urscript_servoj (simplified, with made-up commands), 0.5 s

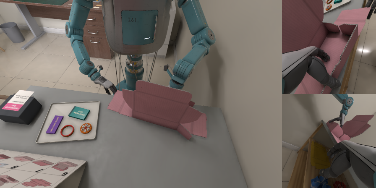R joints -18 31 -8 108 72 -30 -60, 344 -203 681, 25 24 -94, 68 65 34, 52, tips 15 13 124, 21 80 125, 4 80 125. L joints 61 18 -65 76 53 -73 0, 526 75 772, -21 25 -95, -61 72 32, 78, tips 14 0 124, 21 -93 125, 4 -93 125. Torso joints 274. Base. Camera 886 -166 1333, -61 17 -77, 21 98 5
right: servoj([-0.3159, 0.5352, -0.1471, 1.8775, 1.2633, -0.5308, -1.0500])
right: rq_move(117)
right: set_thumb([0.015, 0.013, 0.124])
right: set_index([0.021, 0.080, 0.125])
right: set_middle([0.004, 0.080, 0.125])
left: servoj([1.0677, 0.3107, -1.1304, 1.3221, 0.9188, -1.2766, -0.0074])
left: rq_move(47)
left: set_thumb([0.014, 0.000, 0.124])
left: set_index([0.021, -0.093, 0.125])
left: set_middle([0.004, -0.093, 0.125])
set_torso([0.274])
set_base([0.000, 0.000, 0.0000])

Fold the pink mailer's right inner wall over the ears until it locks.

right: servoj([-0.3179, 0.5267, -0.0776, 2.0937, 1.0584, -0.6849, -0.7808])
right: rq_move(116)
right: set_thumb([0.015, 0.013, 0.125])
right: set_index([0.021, 0.079, 0.125])
right: set_middle([0.004, 0.081, 0.125])
left: servoj([1.0680, 0.2950, -1.1454, 1.2831, 0.9242, -1.2895, -0.0257])
left: rq_move(90)
left: set_thumb([0.015, -0.007, 0.124])
left: set_index([0.023, -0.092, 0.126])
set_torso([0.272])
set_base([0.000, 0.000, 0.0001])
